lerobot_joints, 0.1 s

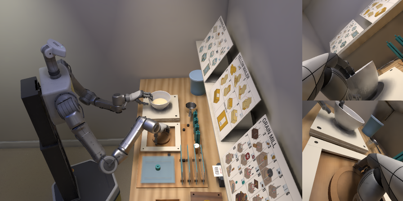R joints 15 41 -14 114 50 -73 -4, 596 -304 21, 2 1 -100, 80 60 2, 104, tips 8 -17 129, 25 115 134, 7 114 135, -11 111 131. L joints 18 15 -49 103 -51 -47 71, 629 -6 97, 75 -15 -65, -63 14 -76, 39, tips 14 -23 134, 25 -78 135, 7 -79 135, -11 -44 71. Torso joints 772. Base. Camera 139 -1576 1432, 24 74 -63, 93 -35 -6
{"right_j1.pos": 15.1, "right_j2.pos": 40.8, "right_j3.pos": -14.4, "right_j4.pos": 113.7, "right_j5.pos": 49.5, "right_j6.pos": -73.2, "right_j7.pos": -4.1, "right_grip.pos": 100, "right_thumb_x.pos": 8.0, "right_thumb_y.pos": -16.7, "right_thumb_z.pos": 129.1, "right_index_x.pos": 25.0, "right_index_y.pos": 114.9, "right_index_z.pos": 134.0, "right_middle_x.pos": 6.5, "right_middle_y.pos": 114.2, "right_middle_z.pos": 134.5, "right_ring_x.pos": -11.4, "right_ring_y.pos": 110.7, "right_ring_z.pos": 130.7, "left_j1.pos": 17.6, "left_j2.pos": 14.9, "left_j3.pos": -49.0, "left_j4.pos": 102.9, "left_j5.pos": -51.5, "left_j6.pos": -47.2, "left_j7.pos": 71.0, "left_grip.pos": 38, "left_thumb_x.pos": 14.0, "left_thumb_y.pos": -23.0, "left_thumb_z.pos": 134.1, "left_index_x.pos": 25.4, "left_index_y.pos": -78.2, "left_index_z.pos": 135.4, "left_middle_x.pos": 6.7, "left_middle_y.pos": -78.8, "left_middle_z.pos": 135.1, "left_ring_x.pos": -10.7, "left_ring_y.pos": -43.6, "left_ring_z.pos": 71.1, "t1.pos": 772.2, "forward.pos": 0.0, "left.pos": 0.0, "turn_left.pos": 0.0}

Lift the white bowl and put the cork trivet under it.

{"right_j1.pos": 15.3, "right_j2.pos": 40.8, "right_j3.pos": -14.5, "right_j4.pos": 113.5, "right_j5.pos": 49.5, "right_j6.pos": -73.5, "right_j7.pos": -4.1, "right_grip.pos": 96, "right_thumb_x.pos": 6.0, "right_thumb_y.pos": -8.8, "right_thumb_z.pos": 130.8, "right_index_x.pos": 24.1, "right_index_y.pos": 104.9, "right_index_z.pos": 136.9, "right_middle_x.pos": 6.4, "right_middle_y.pos": 108.1, "right_middle_z.pos": 135.5, "right_ring_x.pos": -11.1, "right_ring_y.pos": 106.3, "right_ring_z.pos": 131.7, "left_j1.pos": 17.7, "left_j2.pos": 14.8, "left_j3.pos": -48.9, "left_j4.pos": 102.6, "left_j5.pos": -51.6, "left_j6.pos": -47.0, "left_j7.pos": 71.1, "left_grip.pos": 38, "left_thumb_x.pos": 14.2, "left_thumb_y.pos": -22.3, "left_thumb_z.pos": 134.4, "left_index_x.pos": 25.5, "left_index_y.pos": -78.4, "left_index_z.pos": 135.4, "left_middle_x.pos": 6.7, "left_middle_y.pos": -79.0, "left_middle_z.pos": 135.1, "left_ring_x.pos": -10.7, "left_ring_y.pos": -43.6, "left_ring_z.pos": 70.5, "t1.pos": 772.1, "forward.pos": 0.0, "left.pos": 0.0, "turn_left.pos": 0.0}
